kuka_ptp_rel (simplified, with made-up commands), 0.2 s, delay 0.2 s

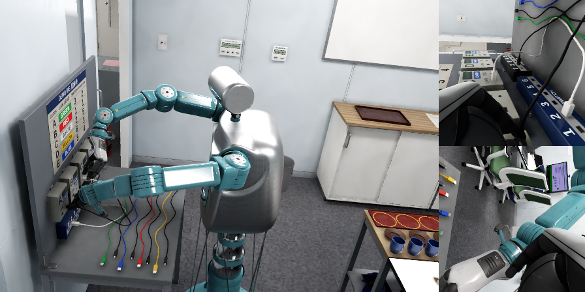R joints 110 -4 -119 48 -13 48 62, 578 136 320, 49 38 -79, -61 79 0, 14, tips 15 26 124, 15 67 126, 6 44 74. L joints 105 34 -132 82 16 5 29, 636 154 182, 69 -1 -72, -2 100 -2, 0, tips 16 -37 123, 16 -58 125, 7 -45 62. Torso joints 357. Base. Camera 155 1372 1138, -4 -89 -46, -99 -1 10

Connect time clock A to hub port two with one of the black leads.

R: PTP_REL {A1 2.44, A2 6.17, A3 -2.24, A4 11.45, A5 -1.12, A6 -7.11, A7 1.90}
R: GRIP(14.8)
L: PTP_REL {A1 0.67, A2 0.43, A3 -0.19, A4 1.27, A5 0.01, A6 -0.62, A7 0.07}
L: GRIP(3.9)
L: SET_thumb({thumb_x 0.4, thumb_y 2.1, thumb_z 0.4})
L: SET_index({index_x 0.1, index_y -2.4, index_z 0.3})
